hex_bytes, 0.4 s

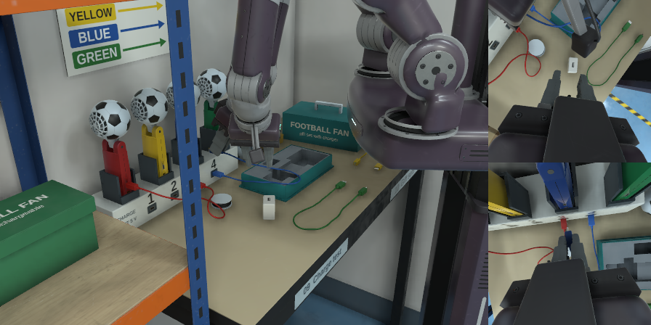R -70 420 1033, -42 87 26, 54 1 84, 11. L 23 390 894, 9 85 52, 99 0 -17, 32. Base. Camera 553, -1 41 91, 100 2 0

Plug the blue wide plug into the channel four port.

8C18069177CC7FC865FFF8087FF804800800800A977FC801800
